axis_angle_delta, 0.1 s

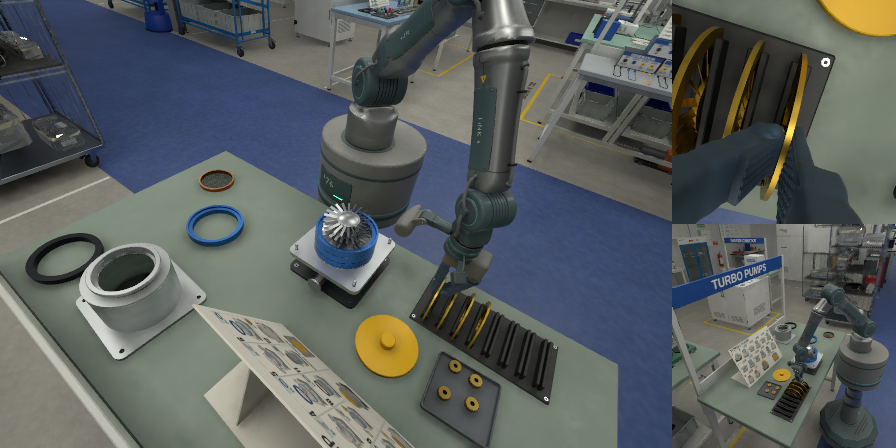R 239 459 62, 0 -1 -100, 22 -98 0, 3. Base. Camera 740 572 647, -53 -49 -69, -74 66 10

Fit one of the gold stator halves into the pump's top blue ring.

position: 0.0 0.0 0.9; rotation: -0.90 0.30 0.31 0.1; gripper: 0.0
base: 0.0 0.0 0.0
